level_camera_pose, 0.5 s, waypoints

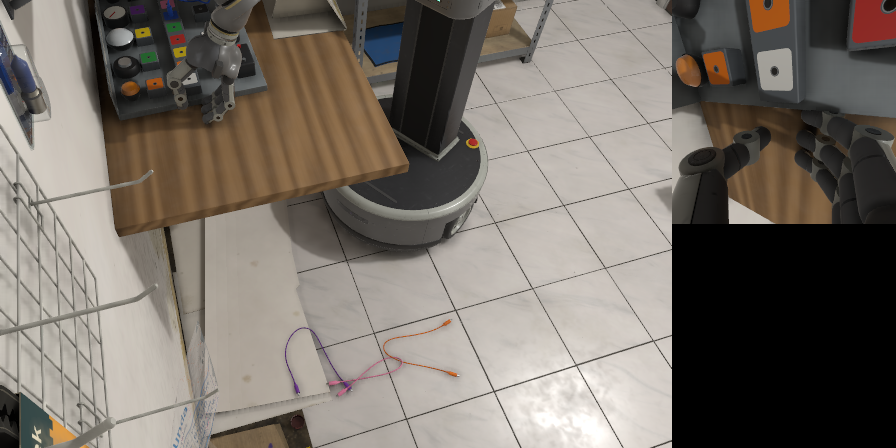R -282 910 954, -41 90 -16, 88 43 17, 30, tips 0 -28 176, 30 29 178, 0 25 178, -30 26 178. Base. Camera 1806, 3 82 57, 100 -3 0
R430728489459590484588543517030t500500500i500500500m500500500r500500500 B500500500

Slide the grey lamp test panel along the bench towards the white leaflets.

R429728489458590485587544520030i500492499
